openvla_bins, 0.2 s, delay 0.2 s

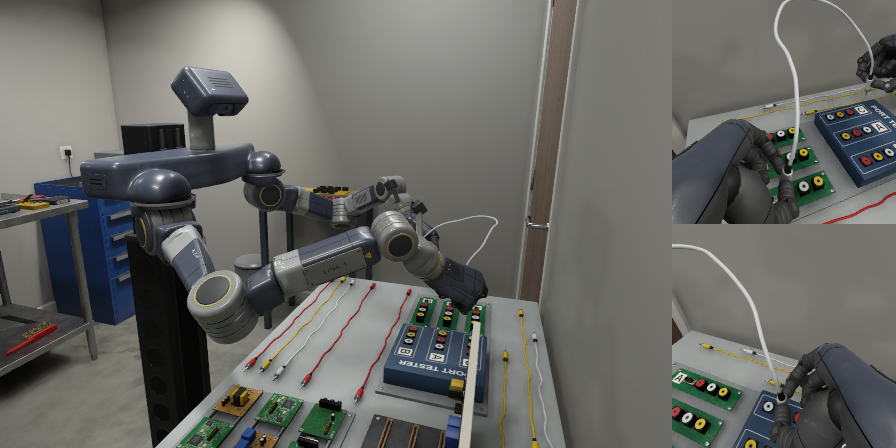R 242 149 862, 16 64 75, 96 8 -27, 0, tips 17 36 107, 18 58 108, 6 45 63, -10 42 56, -20 38 54. L 203 98 1090, -23 92 -31, -93 -11 36, 0, tips 18 -36 107, 19 -58 108, 6 -43 66, -10 -40 59, -20 -38 54. Base. Camera 508, 0 -97 -26

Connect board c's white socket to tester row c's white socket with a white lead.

139 148 141 138 128 125 0 128 128 128 128 128 128 128 128 128 128 128 128 128 128 128 131 152 122 119 128 130 0 128 128 128 128 128 128 128 128 128 128 128 128 128 128 128 128 128 128
